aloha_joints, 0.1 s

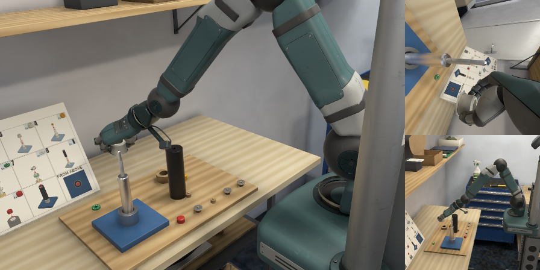R joints -23 23 118 -17 -59, 617 212 207, 65 -29 -70, 40 91 0, 37, tips 15 19 124, 21 71 125, 4 72 125. Torso joints 655. Base. Camera -250 625 665, 70 -57 -43, -65 -76 -5
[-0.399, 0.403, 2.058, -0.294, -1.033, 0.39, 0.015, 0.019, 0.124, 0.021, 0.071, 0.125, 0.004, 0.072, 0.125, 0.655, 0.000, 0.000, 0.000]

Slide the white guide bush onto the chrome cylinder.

[-0.440, 0.269, 2.102, -0.206, -1.034, 0.23, 0.017, 0.038, 0.120, 0.020, 0.058, 0.122, 0.004, 0.065, 0.123, 0.655, 0.000, 0.000, 0.000]
